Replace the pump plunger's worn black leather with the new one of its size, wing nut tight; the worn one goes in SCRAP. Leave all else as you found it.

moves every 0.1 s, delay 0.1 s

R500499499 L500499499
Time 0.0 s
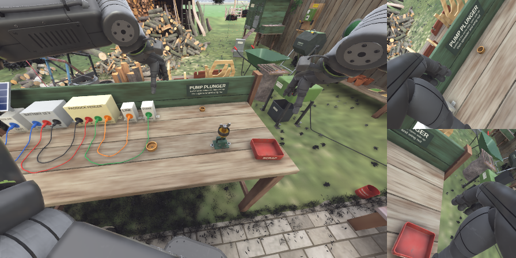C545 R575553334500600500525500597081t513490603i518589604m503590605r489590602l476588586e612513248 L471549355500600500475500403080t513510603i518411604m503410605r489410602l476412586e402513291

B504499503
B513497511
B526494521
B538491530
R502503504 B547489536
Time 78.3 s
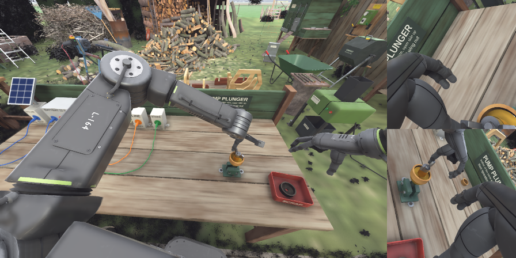C545 R587582301500600500440500580081t512490603i520589604m505589605r492534555l482533550e629552216 L546604335500600500448500415059t509499604i520427605m506427605r492466556l482467550e463531319

L509499501t504489500
L508499500t505488500
Lt507487500
Lt508487500
Lt510486500
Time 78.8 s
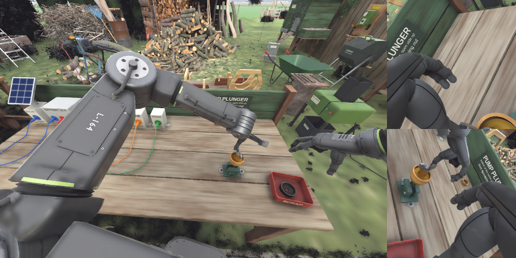C545 R587582301500600500440500580081t512490603i520589604m505589605r492534555l482533550e629552216 L549604335500600500447500415058t506498603i520427605m506427605r492466556l482467550e467531318

Lt511485500
Lt512485500
Lt512484500
Lt513483500
Lt514483500
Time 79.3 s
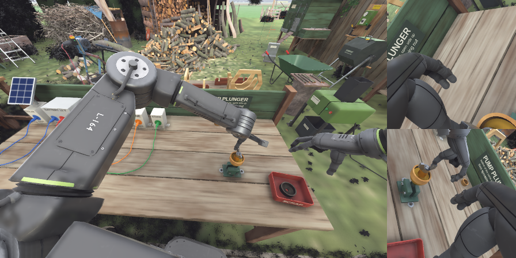C545 R587582301500600500440500580081t512490603i520589604m505589605r492534555l482533550e629552216 L549604335500600500447500415058t508498604i520427605m506427605r492466556l482467550e467531318

Lt514482499
L499498499t515481499
L493497498t515480499
L491493498
L493488498t512482499
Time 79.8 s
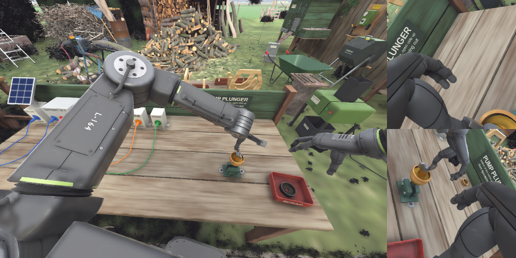C545 R587582301500600500440500580081t512490603i520589604m505589605r492534555l482533550e629552216 L548604335500600500447500415054t514494604i520427605m506427605r492466556l482467550e466531318

L495478498
L494468496t508486498i500502500m500501500
L485462491t507498500i500496500m500496500e481476494
L471461486t497518502i500490500m500490500e470472492
L458463482t491527501i500488500m500485500
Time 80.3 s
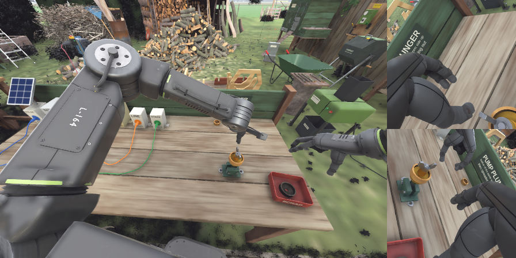C545 R586583301500600500440500580081t512490603i520589604m505589605r492534555l482533550e628552215 L543594334500600500447500415042t523480604i520425606m506425605r492466556l482467550e460526317

L448467479t491526499i499491500m500487500
L443469477i500493499
L441471475i500496499
L442472475t499503499e442485481
L445474475e443488478
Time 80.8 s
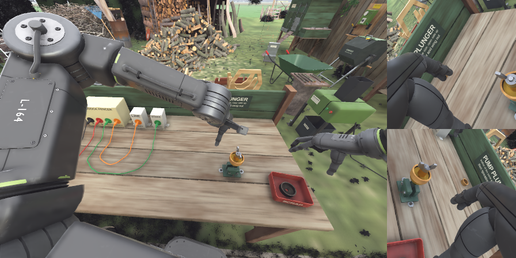C545 R587582301500600500440500580081t512490603i520589604m505589605r492534555l482533550e629552215 L523581326501600501448501415080t514510604i520411605m506410606r492466556l482467550e440516313

L453478479e451491479
L463483484
L476489489
hold
hold
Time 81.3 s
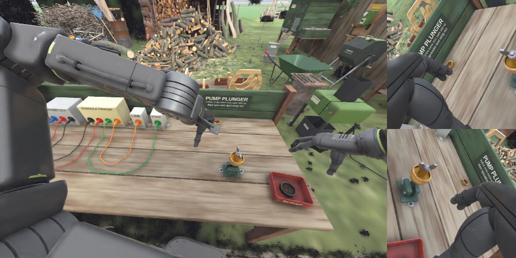C545 R587582301500600500440500580081t512490603i520589604m505589605r492534555l482533550e629552216 L508574319501600500448501415080t513511603i520411604m506410606r492466556l482467550e422513306

L498499499
hold
hold
hold
hold
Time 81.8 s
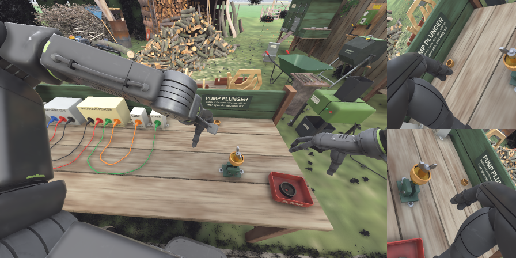C545 R587582301500600500440500580081t512490603i520589604m505589605r492534555l482533550e629552216 L507573319500600500448500415080t513511603i520411604m506410606r492466556l482467550e420513305

hold
hold
hold
hold
